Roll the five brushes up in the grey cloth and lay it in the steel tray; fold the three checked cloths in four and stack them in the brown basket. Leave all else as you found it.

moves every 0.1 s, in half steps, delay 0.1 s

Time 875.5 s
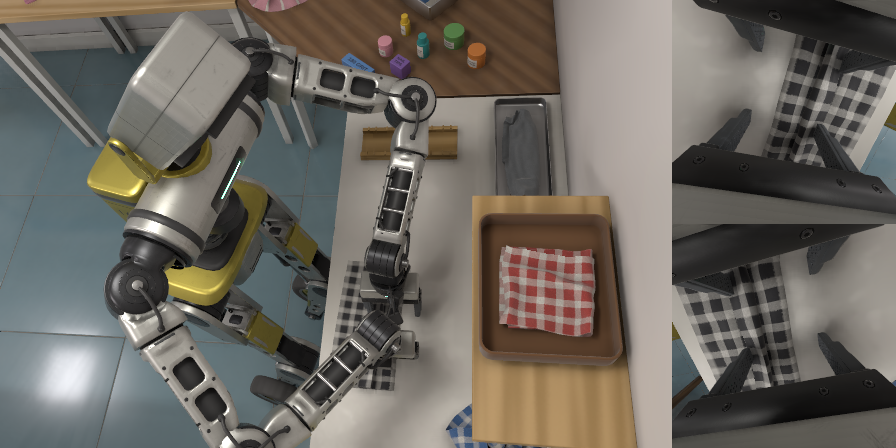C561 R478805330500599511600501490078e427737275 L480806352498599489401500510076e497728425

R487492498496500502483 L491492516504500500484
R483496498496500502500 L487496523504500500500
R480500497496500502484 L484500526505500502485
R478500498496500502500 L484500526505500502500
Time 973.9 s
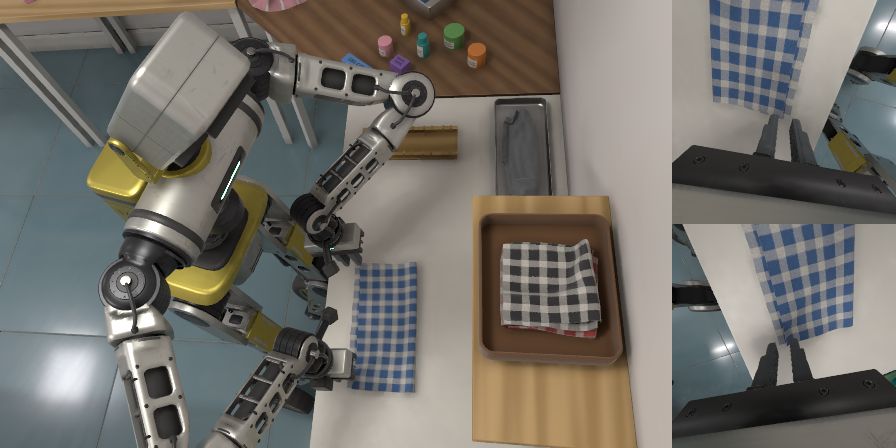C561 R456799317523597499597477491015e411717260 L460799379522597496403523509014e497730432

R546492514504498512500 L545492478499500512500
R549492515504498512500 L549494477498500513500
R550496514504500512500 L549496477498500513500
R550498514504500512497 L550498476499500512500
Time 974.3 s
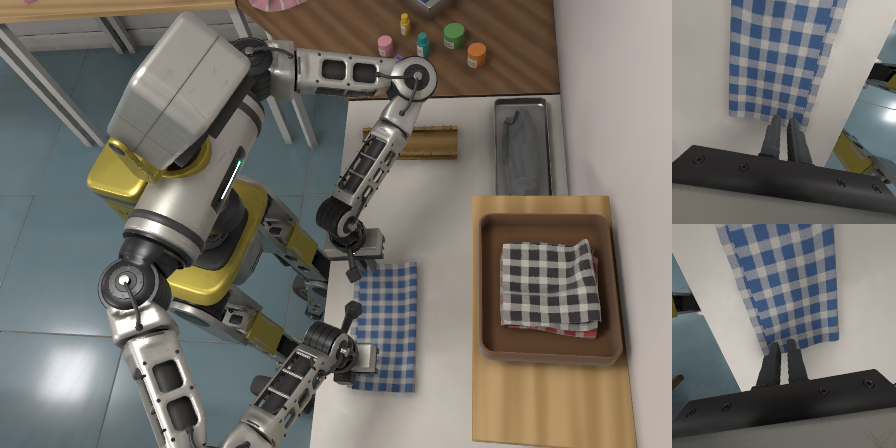C561 R466798320515599502599486491010e421716264 L470798374514599495401514509011e498726437

R549502512503500510500 L550502476500500509500
R553506510502500508500 L549508477500502509497
R553510510502500508500 L548510479500502509500
R551510511502500508500 L548510479500500509500
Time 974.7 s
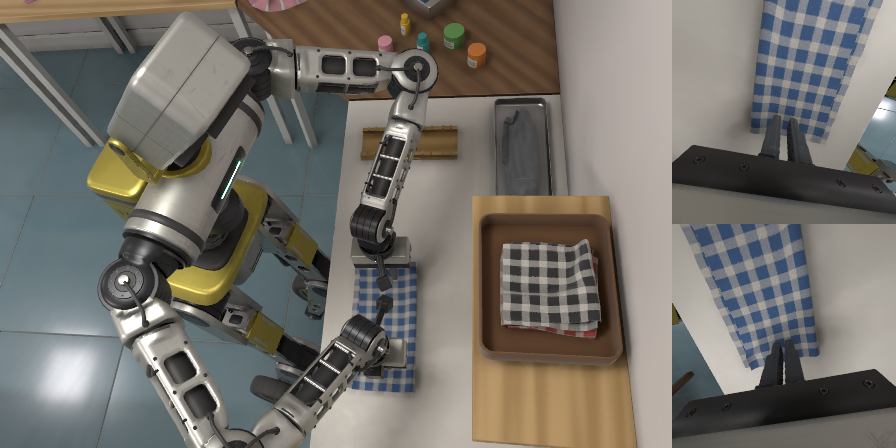C561 R479799323506600505599495490005e433717271 L482799368505600495401505510005e499724437

R544512511501500506500 L543512482500498509500
R536516508501500506504 L535516484e501500488
R525520505500500504504 L522520491501500502500
R514522501 L512522496501502502505
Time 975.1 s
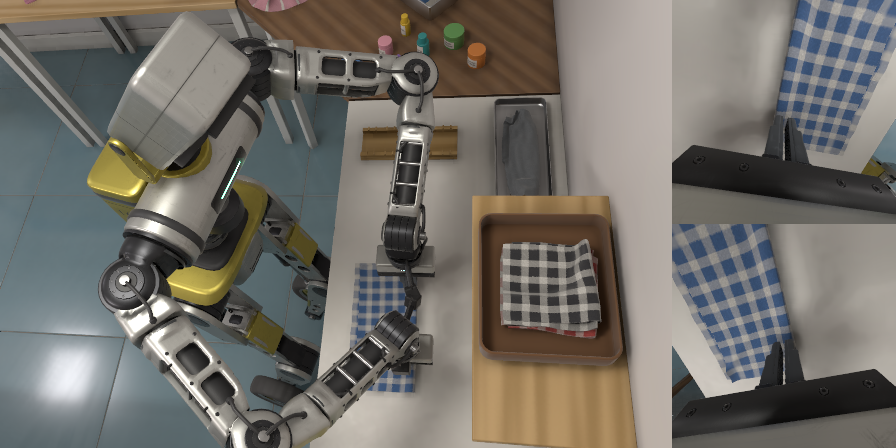C561 R487802325501600506600500490008e438719276 L490802365500600495400500509005e499724436

R504522500 L504522500500500500505
R502520499 L503520501500500500497
R502516499 L502516499
R500512500500500500503 L500512500500500500497
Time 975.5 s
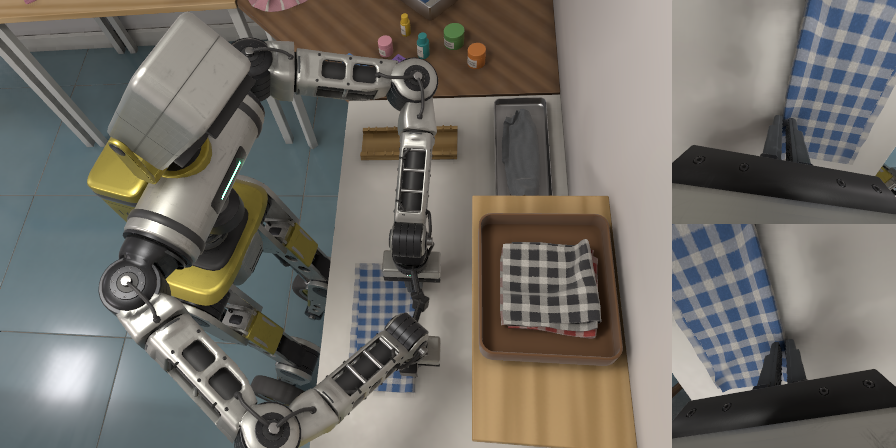C561 R489807325500600506600500490008e440722278 L492807364499600495401499510004e498727434

R500510500500500500503 L498512501
R500508500500500500494 L499514503500500500505
hold
L500506500500500500497
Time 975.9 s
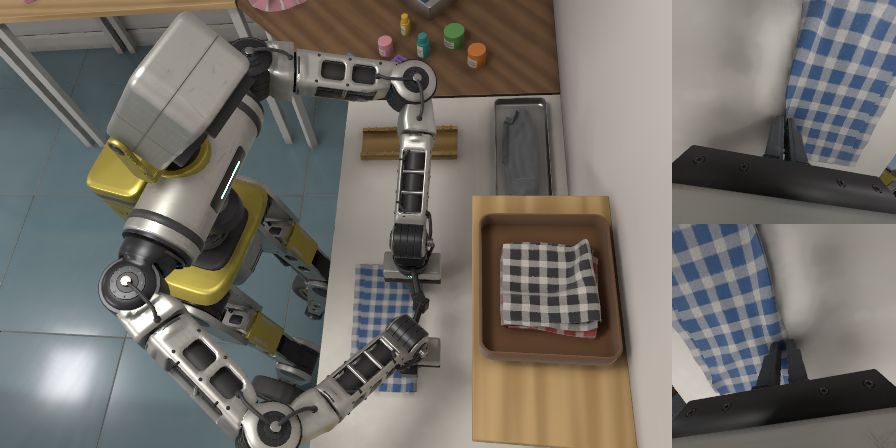C561 R489808325500600506600501491001e440723279 L492808364499600495401500510004e498727434

R502504499500500500506
L500502500500500500505
hold
hold
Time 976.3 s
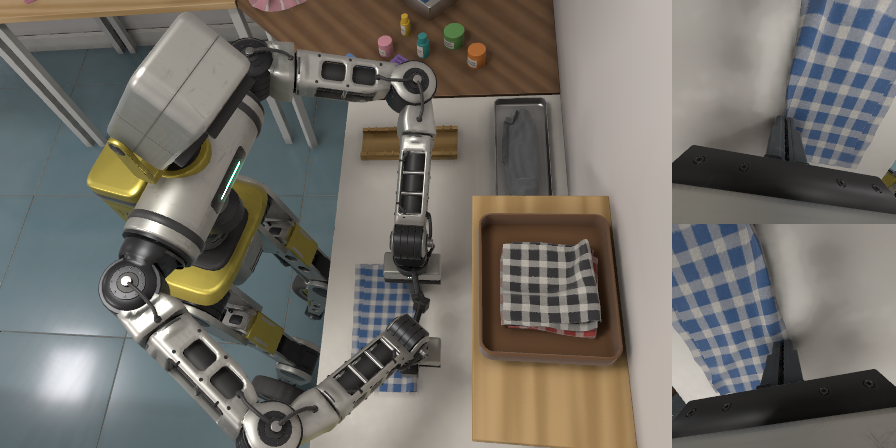C561 R489808325500600505600501491003e440723279 L492808364499600495401500510004e498727434

L500502500500500500497
hold
L500502500500500500505
hold
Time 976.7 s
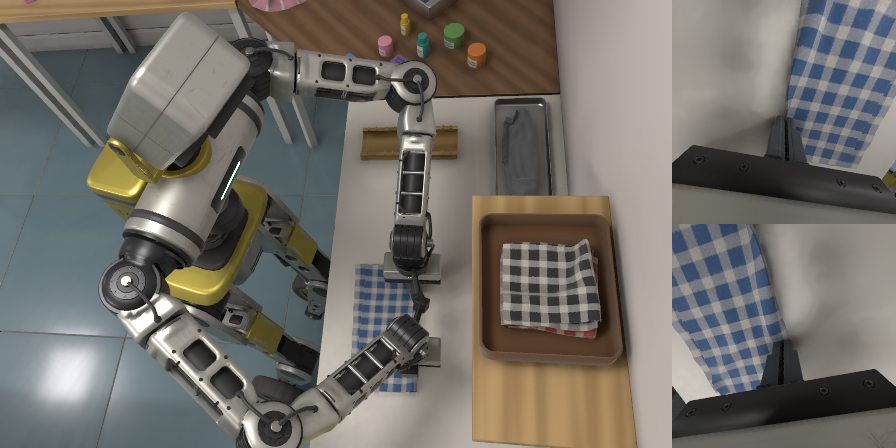C561 R489808325500600505600501491003e440723279 L492808364499600495401500510002e498727434

hold
L500502500500500500497
R499502498 L500500500
R499498498 L500496500
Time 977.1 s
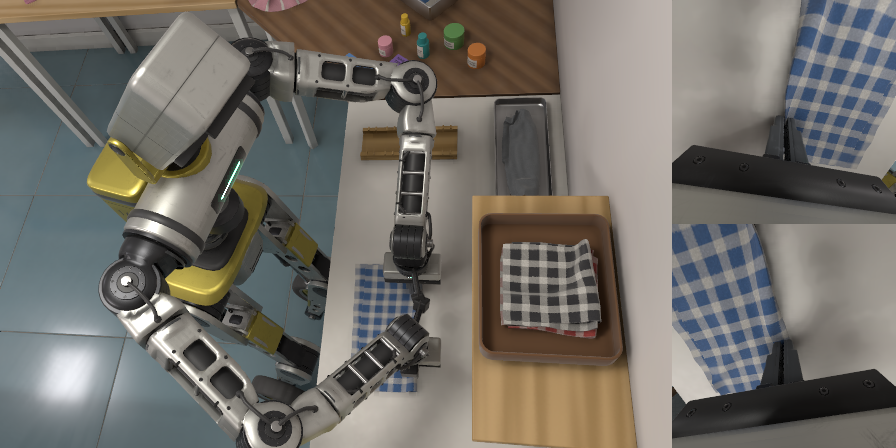C561 R489808325500600505600501491003e440723279 L492808364499600495401500510002e498727434

R497492499 L500492500500500500505
R496486500499502498500e500486496 L498484501
R494480501499506498500 L497480499500502500500
R488480504500510500500 L498480496498508501500
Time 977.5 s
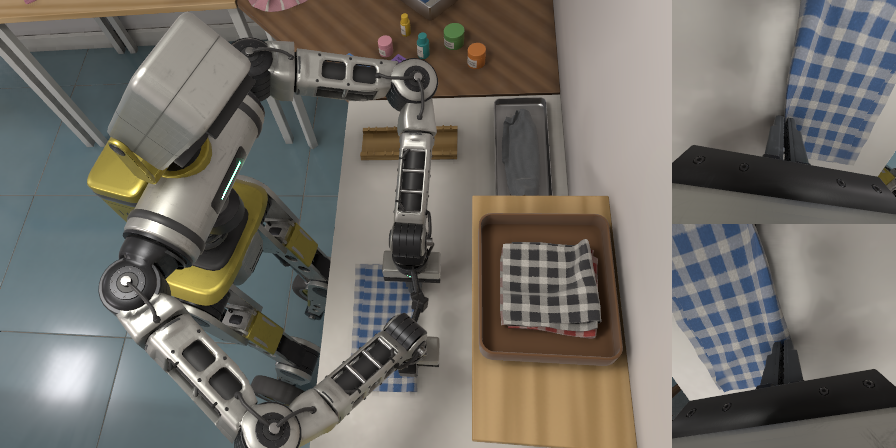C561 R488806325501600505599500490003e440722278 L491806364499600495401500510004e498726434

R482482505500514500506 L500482496498514501507
R474486507500520500500 L502484495498520501500
R469488510500524500504 L499488494498524501506
R465492511500528500500 L500492491498528501500
